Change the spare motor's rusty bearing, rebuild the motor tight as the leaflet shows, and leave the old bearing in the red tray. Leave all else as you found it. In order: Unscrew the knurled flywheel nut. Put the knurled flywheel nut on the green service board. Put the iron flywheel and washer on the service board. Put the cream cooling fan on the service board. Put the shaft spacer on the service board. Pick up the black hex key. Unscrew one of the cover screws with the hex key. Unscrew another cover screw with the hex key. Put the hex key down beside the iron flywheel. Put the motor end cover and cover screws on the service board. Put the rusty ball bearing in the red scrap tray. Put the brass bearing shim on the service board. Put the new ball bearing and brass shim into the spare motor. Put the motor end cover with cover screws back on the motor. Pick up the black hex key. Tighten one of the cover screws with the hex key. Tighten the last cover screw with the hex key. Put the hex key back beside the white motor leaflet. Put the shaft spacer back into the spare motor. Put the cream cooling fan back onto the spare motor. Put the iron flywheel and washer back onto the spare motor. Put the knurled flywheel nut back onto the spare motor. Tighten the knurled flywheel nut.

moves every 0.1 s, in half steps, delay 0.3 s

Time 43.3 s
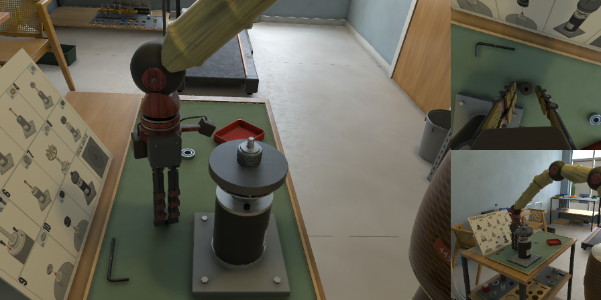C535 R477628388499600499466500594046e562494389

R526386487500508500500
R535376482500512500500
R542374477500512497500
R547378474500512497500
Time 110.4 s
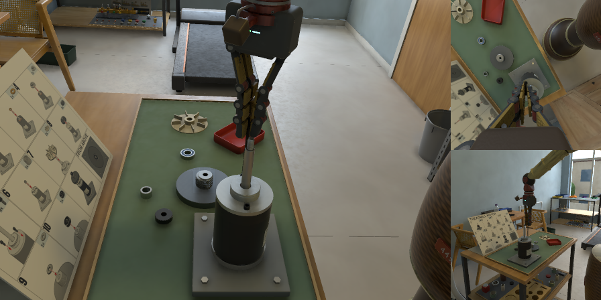C535 R514578381500600500590500456004e606457386

R502494501
R502494501500506500500
R504496498500538500500
R507496498500570500500
R508496496499586502500
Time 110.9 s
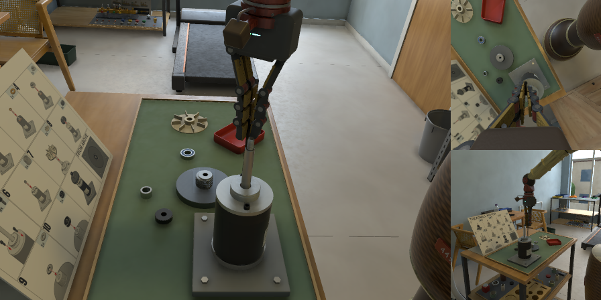C535 R514579381500600500590500456003e605457386

R507496498499576502500
R503500500500508500500
R497500503501434498500
R496500505500396500500
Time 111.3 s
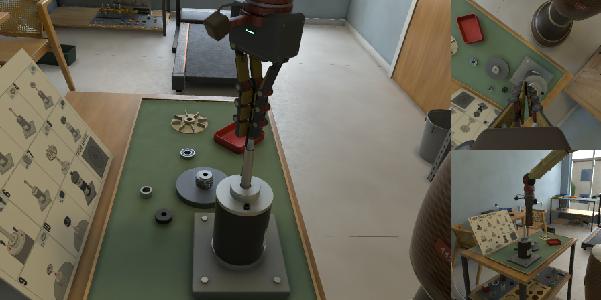C535 R515579380499600500558500419003e606457386

R496498505500390500500
R495498503500390500500
R494498501500388500500
R496498499500388500500
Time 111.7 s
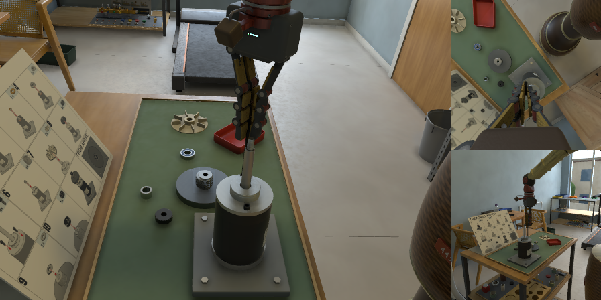C535 R514579380500600500583500444003e605457386

R494498498502388501500
R495500496502388501500
R497500495500388500500
R497500495500388500500
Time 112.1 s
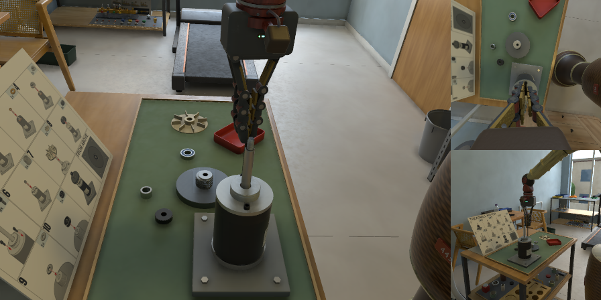C535 R512579380500600500595500533003e604458386

R498500493500388500500
R501500493500388500500
R503500493499388502500
R503502493499390502500
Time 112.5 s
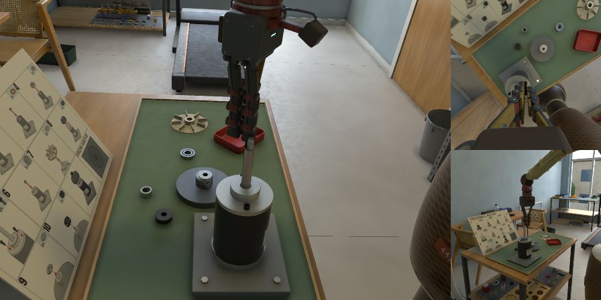C535 R511579379500600500540500592003e603458386

R505502494500398500500
R504504495
R501506498500496500500
R502506501499512502500
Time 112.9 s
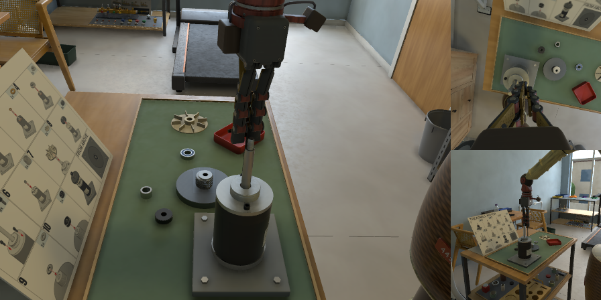C535 R511579378500600500461500592003e603458385

hold
R503506500499502502500
hold
hold
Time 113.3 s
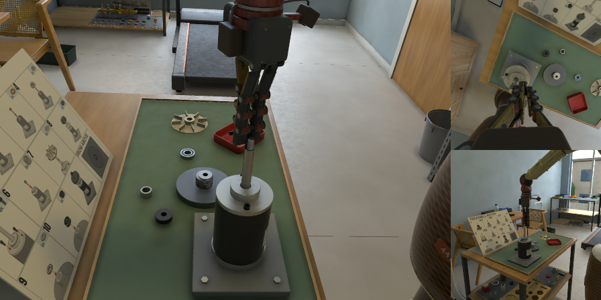C535 R511579378500600500451500587003e602458385

R503500500
R503494500499510502500
R500492503499546502500
R501492506499586502500
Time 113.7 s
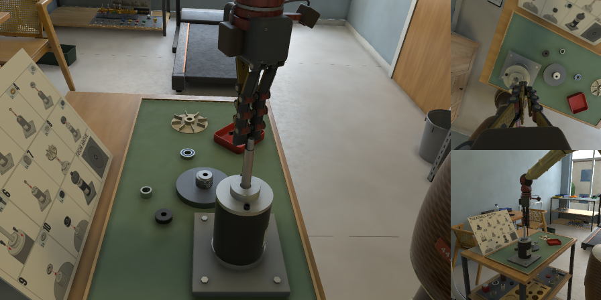C535 R511579377500600500451500587003e602458385

R501494508499604502500
R504496508500606500500
R504496508498606499500
R504498508500608500500
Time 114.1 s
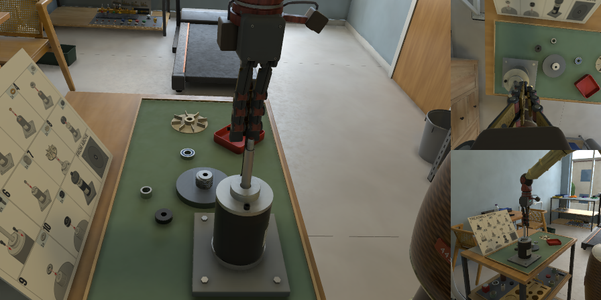C535 R511579378500600500482500598004e603458385

R507498508500608500500
R508498506499608502500
R509496505499608502500
R510496503500608500500
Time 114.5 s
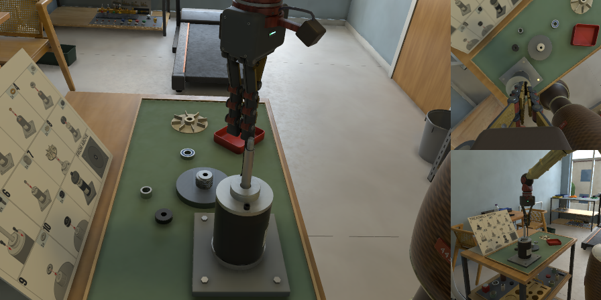C535 R511579380500600500557500582003e603458386

R510496500500608500500
R510496500500608500500
R508498499500608500500
R510498498499608502500
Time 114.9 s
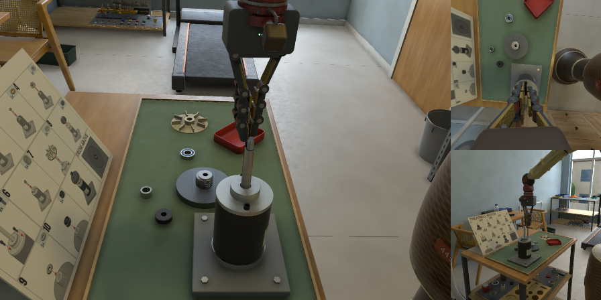C535 R513579381500600500600500507003e604457386

R508498496499608502500
R508496496498594499500
R503498500500518500500
R499500504500436500500
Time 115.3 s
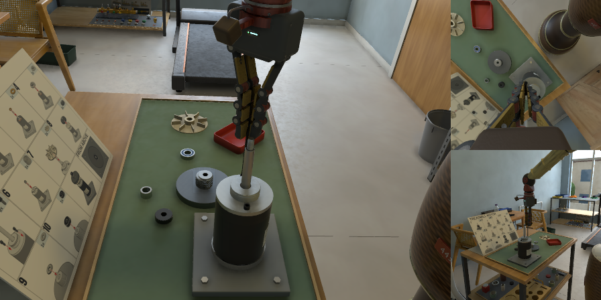C535 R514579380499600500574501433003e605456386

R496500505500396500500
R495498503500390500500
R495498503500390500500
R496498502500390500500
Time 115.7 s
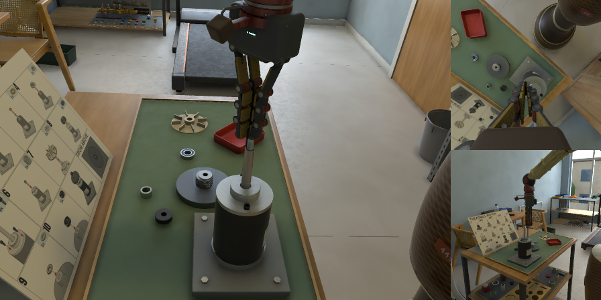C535 R514579380500600500577500437003e605456386

R496498499500388500500
R494498498502388501500
R495498496502388501500
R497500495500388500500
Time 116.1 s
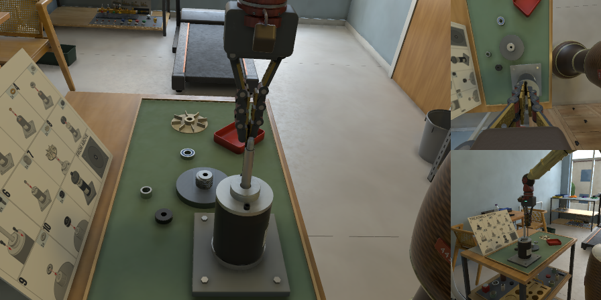C535 R513579381500600500600500502003e604457386

R497500495500388500500
R498498493500388500500
R501498493500388500500
R503498493499388502500
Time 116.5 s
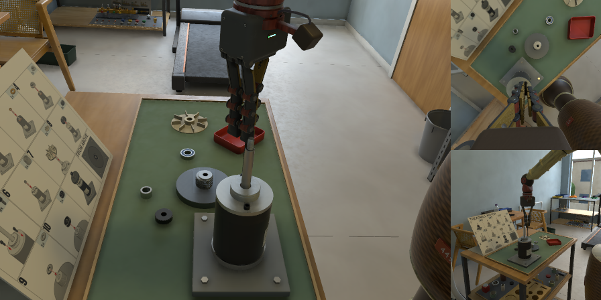C535 R511579380500600500566500575003e603457386

R505498494499390502500
R505498494500398500500
R504500495500446500500
R501504498500496500500
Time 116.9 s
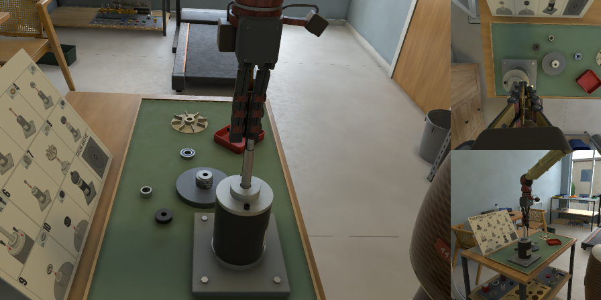C535 R511579378500600500489500599003e602458385

R502504501500512500500
hold
Re500512500
hold
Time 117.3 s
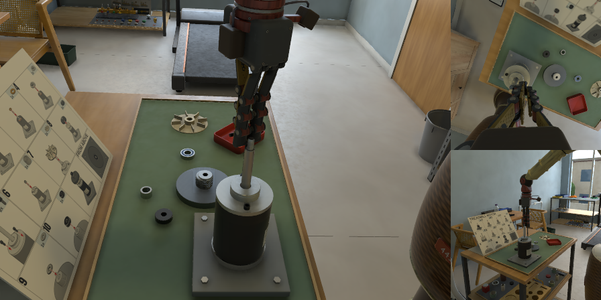C535 R511580377500600500451500587003e602458385

hold
R503500500499490502500
R503498500499482502500
R503492500500502500500
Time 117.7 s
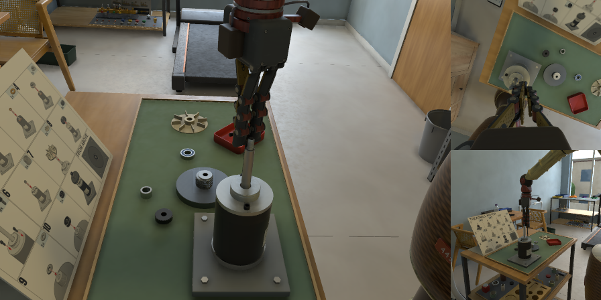C535 R511580377500600500451500587003e602458385

R502486501500534500500
R499486504499574502500
R501492508499604502500
R502496510498618499500
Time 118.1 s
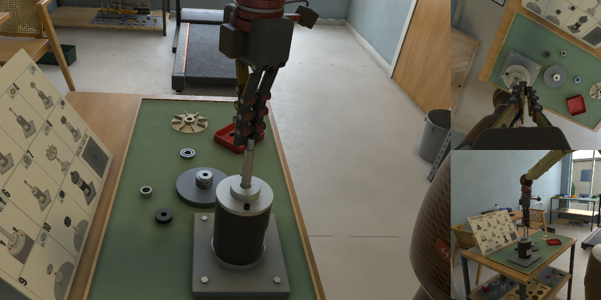C535 R511579377500600500451500587003e603458385

R502498510498620499500
R504498508500622500500
R507496508500622500500
R509496508499620502500
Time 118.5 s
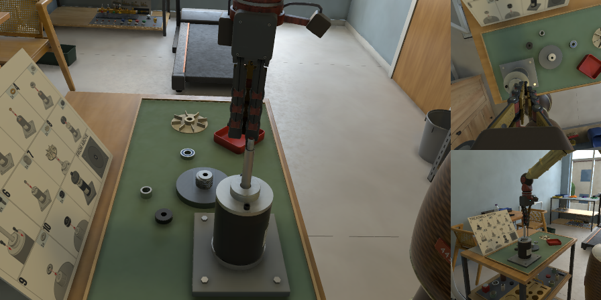C535 R511578379500600500524500597003e603458385

R511496506499620502500
R510496503500622500500
R509496502500622500500
R508498499500622500500
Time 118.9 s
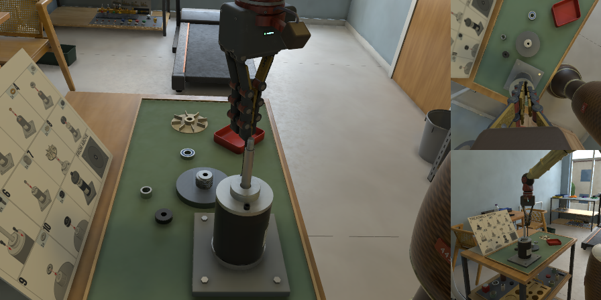C535 R512578380500600500590501543003e604457386

R510498498500622500500
R511496496500622500500
R509498495499610502500
R507504498499556502500
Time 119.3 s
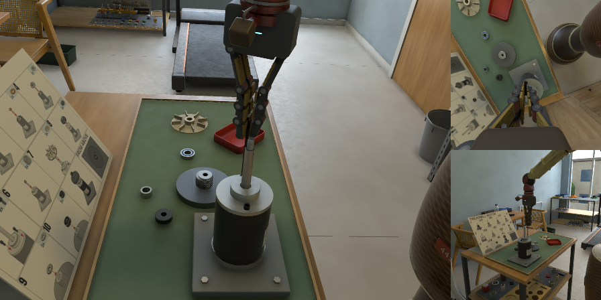C535 R513578380500600500590500456003e605456386

R502510501500498500500
R500506503500482500500
Re491514498
R502500501500498500500
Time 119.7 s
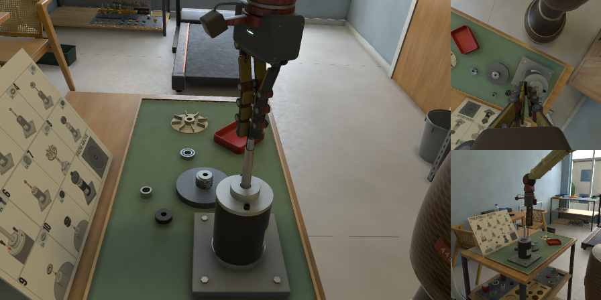C535 R515579380499600500551501414003e606456386

hold
R502500501500492500500
R500500503500450500500
R496500505500404500500
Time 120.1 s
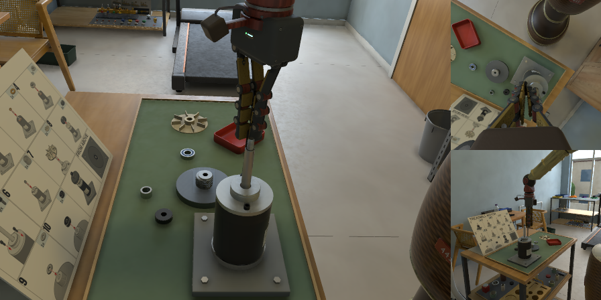C535 R514580380500600500557500418003e605457386

R495500503500382500500
R495500503502378501500
R494500501502376501500
R494500498500376500500
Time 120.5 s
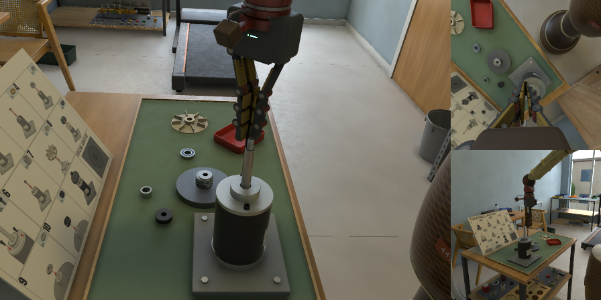C535 R514580380500600500582500442003e605457386

R494500498500376500500
R495500496500378500500
R498500493502378501500
R499500492502376501500
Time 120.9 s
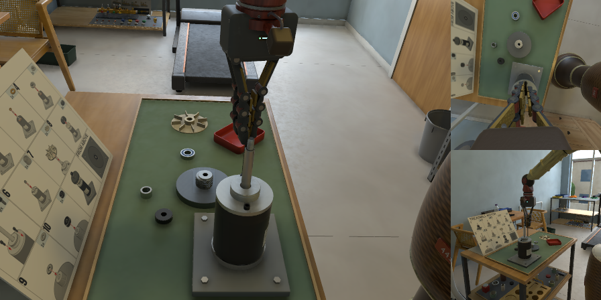C535 R512580380500600500592500538003e603458386

R501500493500376500500
R501500493500376500500
R503500493500376500500
R505498494500388500500
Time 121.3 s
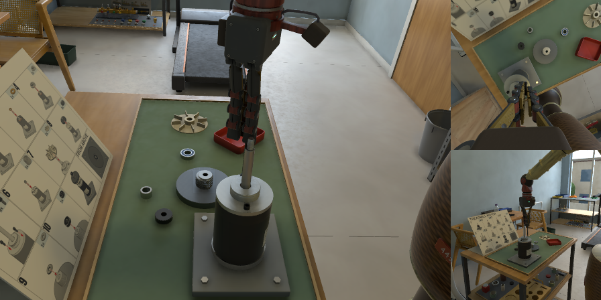C535 R511580379500600501528499596003e603458385

R504492495500444500500
R503486500500510500500
R499486504499568502500
R499492507499604502500
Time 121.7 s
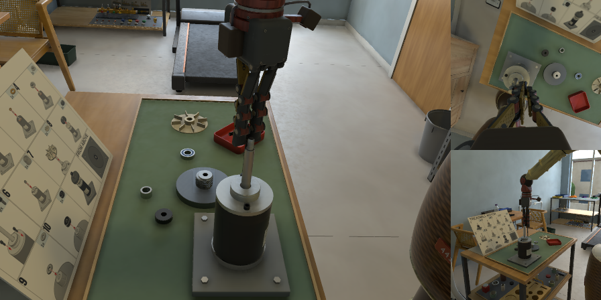C535 R511580378500600500454500589003e603458385

R502496510498618499500
R502496510498620499500
R504496508499622502500
R507496508500622500500
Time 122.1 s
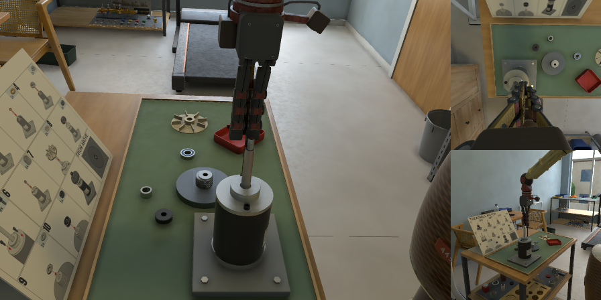C535 R511578378500600500501500600003e603457385

R509496508500622500500
R509496505500622500500
R510498503500622500500
R510496500500622500500
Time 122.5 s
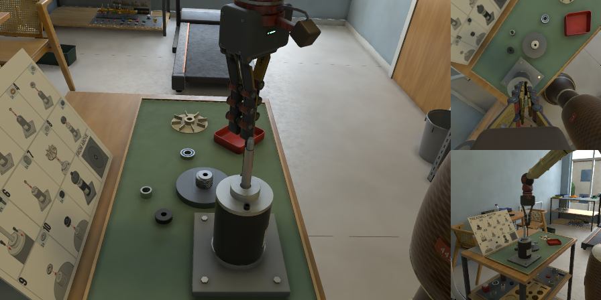C535 R511578380500600500572500570003e603457386

R510496500499620502500
R510496498499620502500
R511498496500622500500
R509498495500612500500
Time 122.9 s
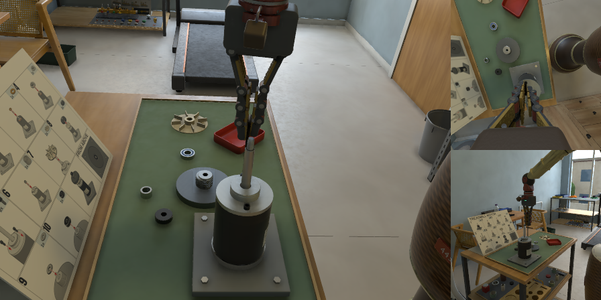C535 R513578380500600500597500477003e604457386

R504504498500556500500
R502510501500490500500
R499508504500432500500
R496502505500396500500
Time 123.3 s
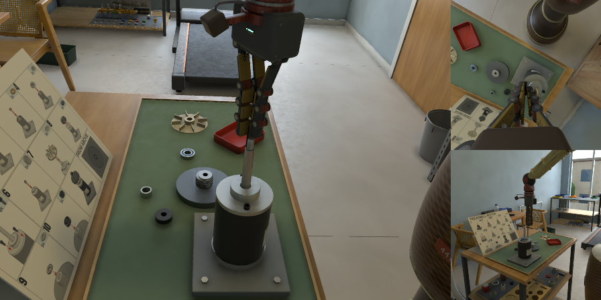C535 R515578380500600500555500416003e606456386

R493500505500380500500
R495500503500378500500
R494500501500378500500
R494500498502378501500
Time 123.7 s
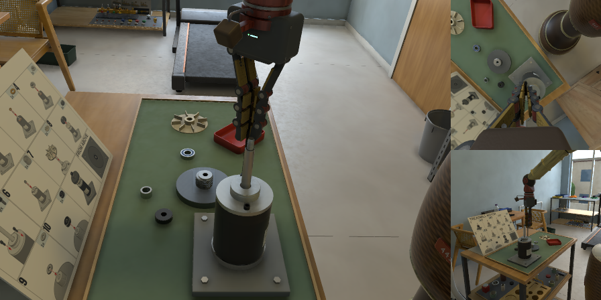C535 R514580380500600500582500442003e605456386

R495500496502376501500
R495500496500376500500
R497500495500378500500
R498500493500378500500
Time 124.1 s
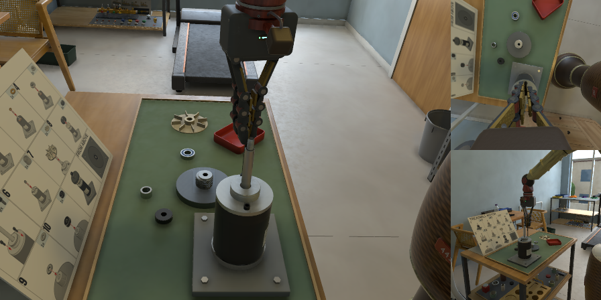C535 R512580380500600500592500538003e603457386

R501500493499376502500
R502500491499376502500
R505500491500378500500
R505498491502388501500
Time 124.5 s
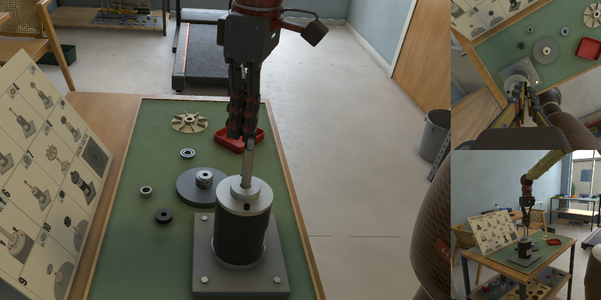C535 R511580379500600500528500596003e602458385

R504492495500444500500
R502486501499510502500
R501486506499568502500
R499490507499604502500
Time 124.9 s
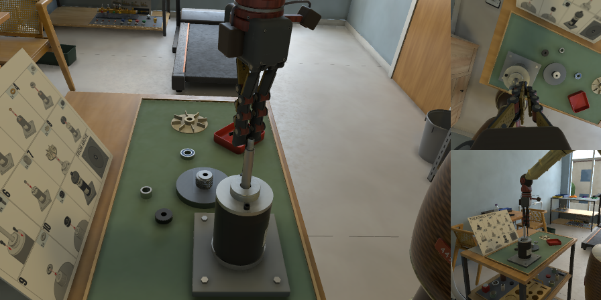C535 R511580378500600500454500589003e602457385

R501496508498618499500
R502498510498620499500
R505498509500622500500
R507496508499622502500
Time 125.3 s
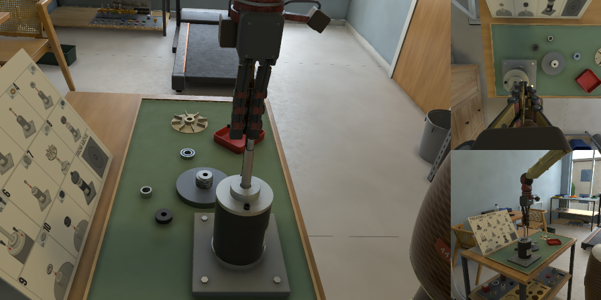C535 R511578378499600500490500600003e603457385

R508494506499622502500
R511496506500622500500
R510498503500622500500
R510498500500622500500
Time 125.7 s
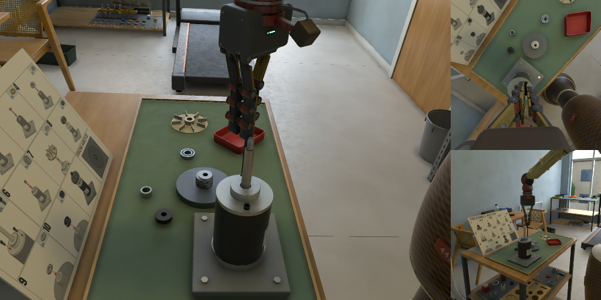C535 R511578380499600500579501562003e603457386

R511498499500622500500
R511496499500620500500
R511496496499620502500
R508498493499610502500
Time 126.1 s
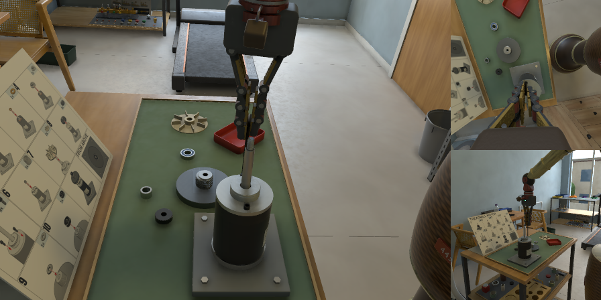C535 R513578381500600500597500476003e604456386

R505504497500556500500
R502510501500498500500
R500508503500482500500
hold
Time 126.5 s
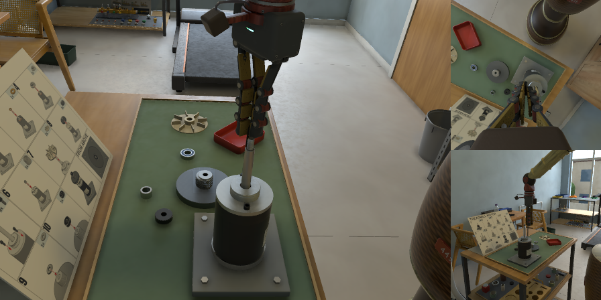C535 R515578380499600500550501414003e606455386

hold
R500500503500450500500
R496500505500400500500
R495500503500378500500
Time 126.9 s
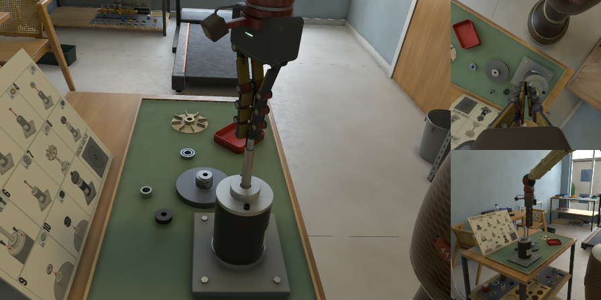C535 R514580380500600500557500418003e605456386

R495500503500378500500
R494500501500378500500
R493500499500376500500
R494500498502376501500
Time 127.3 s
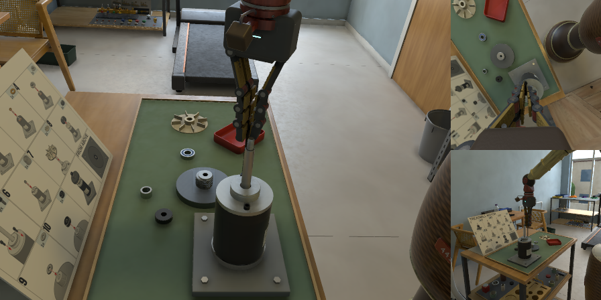C535 R513580380500600500596500472003e604456386

R495500496502376501500
R497500495500376500500
R498500493500376500500
R499500492500376500500
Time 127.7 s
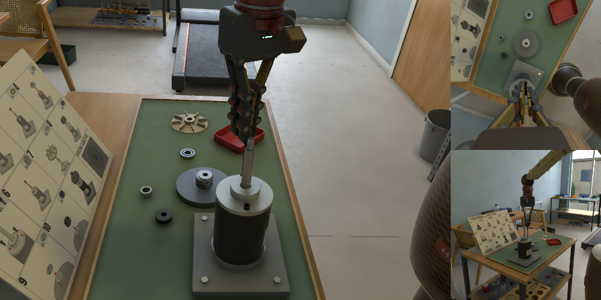C535 R512579380500600500582500558003e602457386

R502500491499376502500
R505500491499376502500
R505498491500388500500
R504492495500444500500
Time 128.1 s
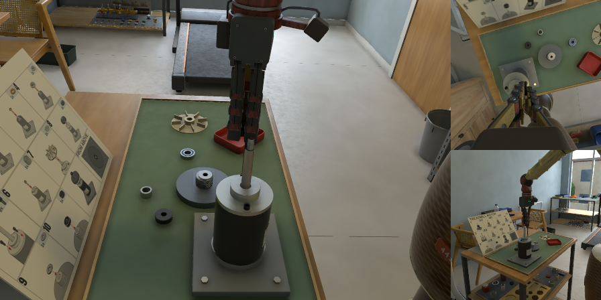C535 R511579379500600500505500600003e602457385

R502486501499510502500
R501486506499568502500
R499490507499604502500
R502496507500618500500
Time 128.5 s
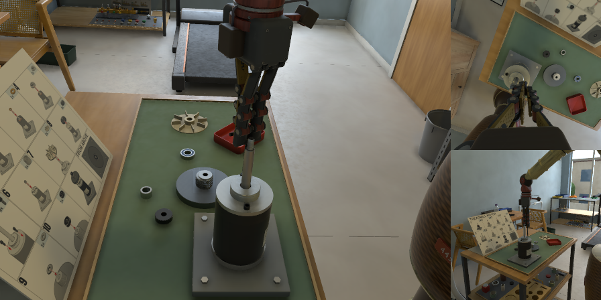C535 R511579377500600501451500587004e602457385

R504496508500622500500
R505498509499622502500
R507498508499622502500
R508496506498622499500
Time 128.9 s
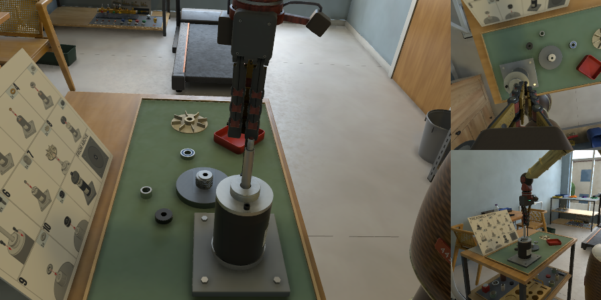C535 R511578379500600500523500597003e603456385

R509496505498622499500
R509496505500622500500
R510496503500620500500
R511496499499620502500
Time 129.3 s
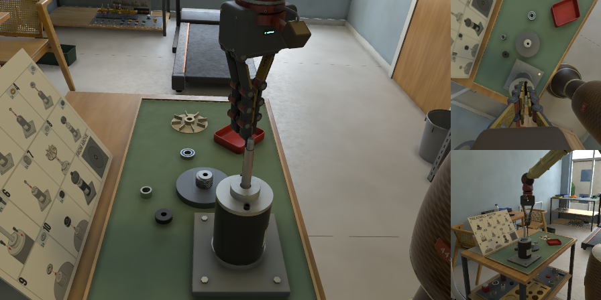C535 R512578380500600500591500542003e603456386

R511498496500622500500
R511498496500622500500
R508498496500610500500
R504504498500556500500
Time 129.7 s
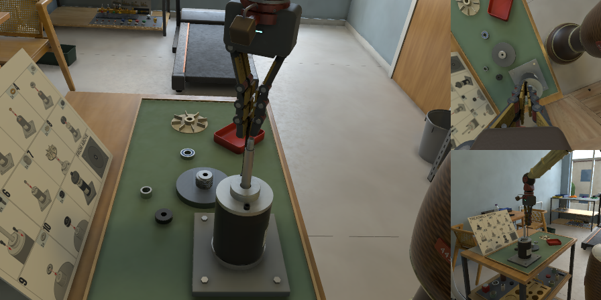C535 R514578380500600500590500456003e605455386

R502508501500490500500
R497506503500432500500
R496502505500396500500
R495500503500382500500
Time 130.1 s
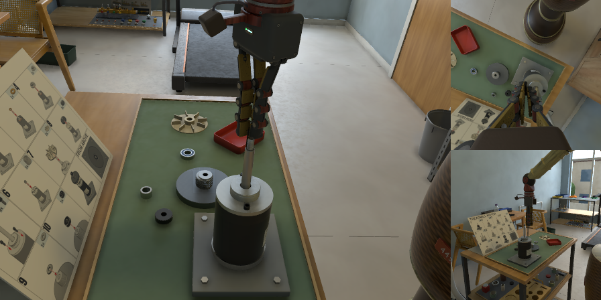C535 R515579380500600500550500413003e605455386

R495500503500378500500
R494500501500378500500
R494500498500378500500
R495500496500378500500
